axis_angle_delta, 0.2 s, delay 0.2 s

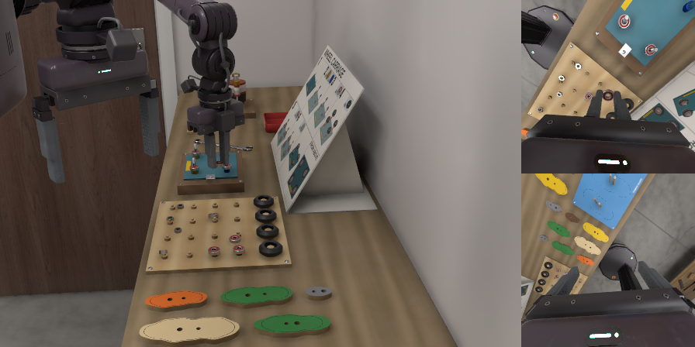R 373 -261 312, 0 0 -100, -74 -68 0, 110. L 439 259 98, 0 0 -100, 76 65 0, 21. Base. Camera 589 -914 571, -5 92 -39, 100 4 -2

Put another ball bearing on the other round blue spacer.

right position: 0.0 0.0 0.0
left position: -0.3 11.4 0.0; rotation: 0.97 -0.18 0.15 0.3; gripper: 1.4
base: 0.0 0.0 0.0
